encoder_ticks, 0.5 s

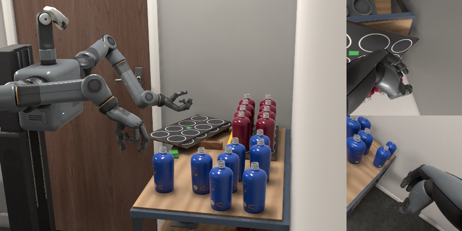R joints -32 101 38 120 85 -58 33, 519 -409 283, 0 0 -100, 100 0 0, 40, tips 17 18 124, 26 75 125, 6 75 124, -13 40 67. L joints 70 107 -123 115 -33 -56 -20, 509 559 187, 73 56 40, -43 -8 90, 28, tips 17 -24 123, 25 -69 125, 6 -69 124, -13 -40 67. Torso joints 609. Base. Camera 959 -1729 803, -21 93 -29, 98 21 -3
1689,3196,2479,3415,3010,1389,2421,40,17,18,124,26,75,125,6,75,124,-13,40,67,2844,3271,646,3351,1667,1408,1816,28,17,-24,123,25,-69,125,6,-69,124,-13,-40,67,609,0,0,2048

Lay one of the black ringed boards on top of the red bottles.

1689,3197,2478,3414,3010,1390,2422,40,17,18,124,26,75,125,6,76,125,-13,40,67,2741,3422,674,3339,942,1639,2264,28,16,-25,124,26,-69,125,6,-69,124,-13,-40,67,609,0,0,2048
